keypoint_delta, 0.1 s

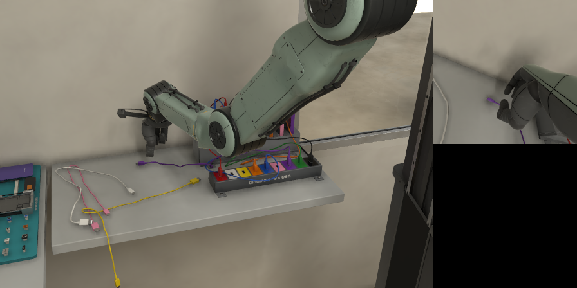R -204 721 1302, -12 99 -1, -8 0 100, 6, tips 22 38 128, 24 74 131, 8 52 90, -13 48 80. Camera 1612, 0 47 88, 100 1 0

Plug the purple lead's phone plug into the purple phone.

R501505500499501506500500497t500500500i500500499m500500500r500501500
